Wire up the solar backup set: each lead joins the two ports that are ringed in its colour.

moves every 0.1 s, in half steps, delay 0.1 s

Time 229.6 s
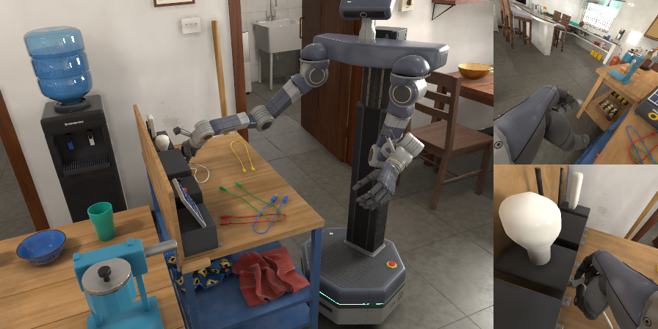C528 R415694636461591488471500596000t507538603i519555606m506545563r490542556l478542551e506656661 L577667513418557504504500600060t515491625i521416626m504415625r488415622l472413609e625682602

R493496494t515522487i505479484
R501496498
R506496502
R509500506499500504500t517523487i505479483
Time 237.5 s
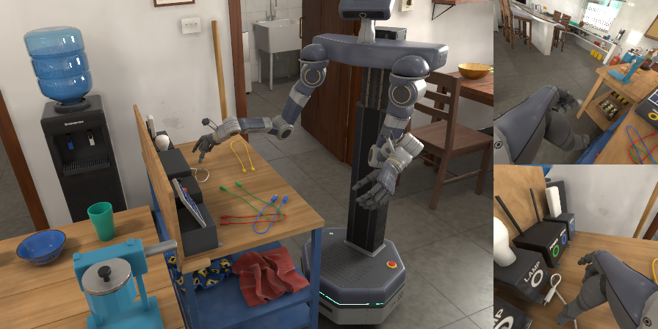C528 R431690645443579478465500594071t515488623i515605624m506543574r490540566l479539559e529675676 L577667513418557504504500600060t515491625i521416626m504415625r488415622l472413609e625682602

R501502496499506504500
R502502494499510504500i500489500
R502502494501510504500i500490500
R502502492500512506500i500489500
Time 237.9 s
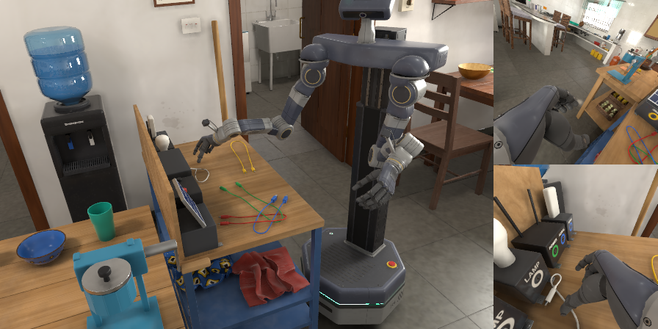C528 R431691644440578480469500595048t515502626i515587626m506543574r490540566l479539559e529674675 L577667513418557504504500600060t515491625i521416626m504415625r488415622l472413609e625682602

R502504492498514506500t500487498i500489500
R501504490498514506500i500488500e484492492
R501506490498514506500i500487500
R500504492498514506500t500499500i500490500
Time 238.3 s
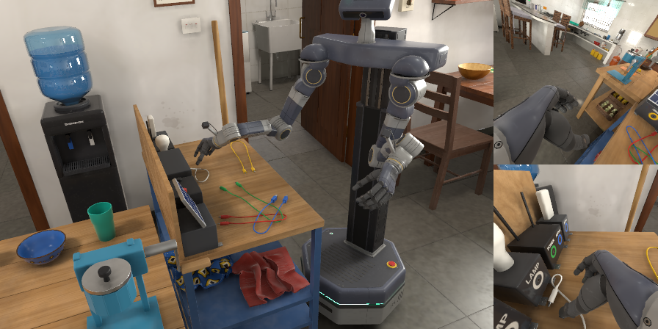C528 R431692642435575486478499598049t515494625i515574626m506543574r490540566l479539559e527674673 L577667513418557504504500600060t515491625i521416626m504415625r488415622l472413609e625682602

R500504492498514506500t500515502i501489497m500500499r500500499l500500499
R501504490498514506500t500503500i500496499m500500501r500500501l500500501
R503504490501514504500t500509499i500498500
R502502492501512504500t500505498r500500501l500500501
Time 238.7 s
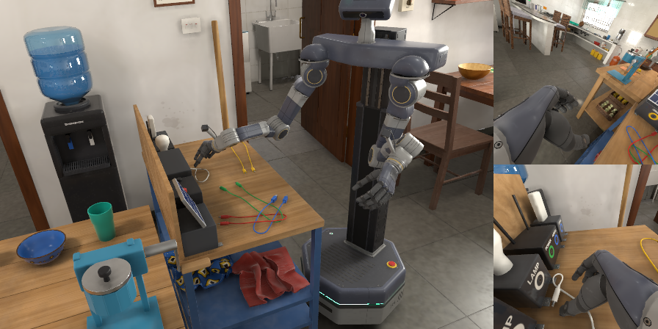C528 R430693640431572493489499599036t515501626i516561624m506543573r490540565l479539559e524672669 L577667513418557504504500600060t515491625i521416626m504415625r488415622l472413609e625682602

R500502494498512506500t500508499
R500502494498510506500t500511500
R502502492499508504500t500514500
R502502494499508502500t500514500
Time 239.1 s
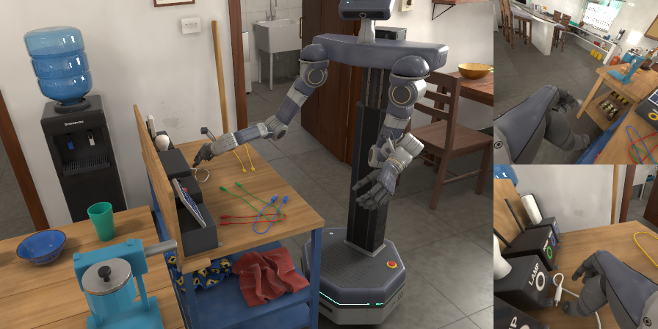C528 R430694639428569499498499600029t515508624i516562625m506543575r490540566l479539560e521671666 L577667513418557504504500600060t515491625i521416626m504415625r488415622l472413609e625682602

R501502496499508502500t500513500
R501502496499508504500t500512500
R501502496499506504500t500511500
R501500498499506502500t501516496i502483494m500500498r500500498l500500498
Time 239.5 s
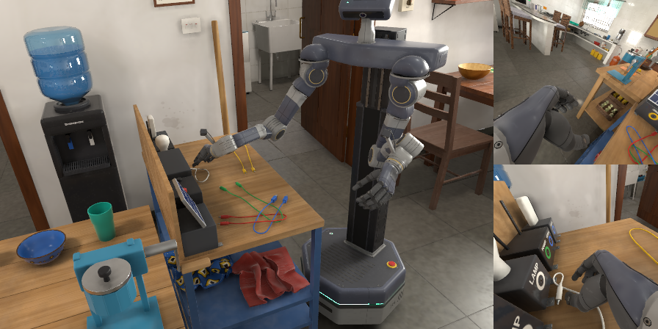C528 R430695638426568503504500600013t515524624i516562625m506543575r490540566l479539560e520670663 L577667513418557504504500600060t515491625i521416626m504415625r488415622l472413609e625682602

R501500498t500502500i500499500m500501500r500500499l500500499
R492512500t500507498i501493498m500500499
R481524501t502519493i503486493m500500497r500500498l500500498
R487526501t500501500i500501500m499500500r500500501l500500501
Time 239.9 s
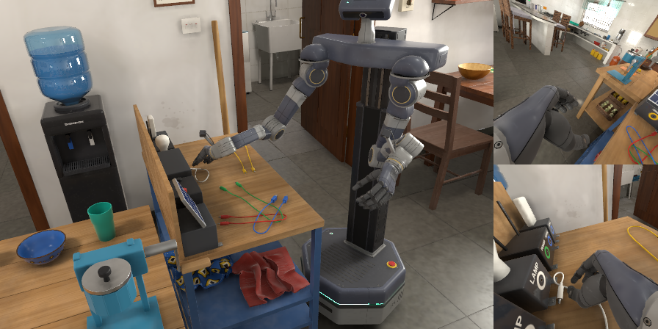C528 R429696637426567505507500600000t515534623i516555624m506544574r490540565l478539559e519669662 L577667513418557504504500600060t515491625i521416626m504415625r488415622l472413609e625682602

R498522501t499493502i498511503m500500501
R502516501t499492503
R502508501i497506502
R502504501
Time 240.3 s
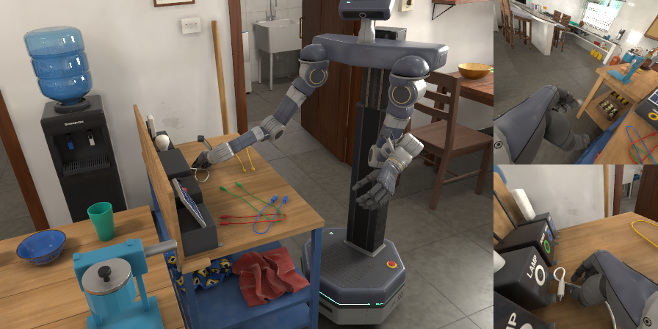C528 R427701637426567505507500600002t515534624i517560625m506543574r490540566l478539560e518668660 L577667513418557504504500600060t515491625i521416626m504415625r488415622l472413609e625682602

Rl501500500
Rt499497500
hold
Rt499503500i501496500
R502502501i501495500
Ri501494500
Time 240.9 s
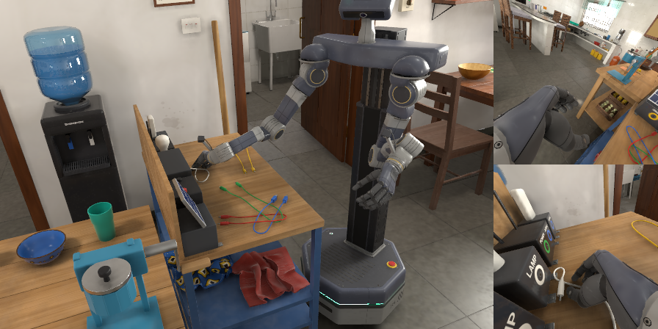C528 R427701638426567505507500600004t516533624i516560626m506543574r490540566l479539560e518668660 L577667513418557504504500600060t515491625i521416626m504415625r488415622l472413609e625682602

Rt499505500i500494500
R501500502t498505500i500495500
Rt499505500i501495499
R501498502t499505499i501494498
